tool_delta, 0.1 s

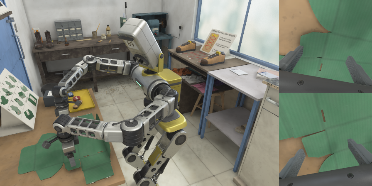R -419 684 880, 7 99 -16, 38 -17 -91, 96. L -330 685 667, -6 99 16, -38 -17 91, 96. Base. Camera 1563, -1 48 88, 100 1 0

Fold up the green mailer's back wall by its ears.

R498491498495502500500 L501491498496499500500
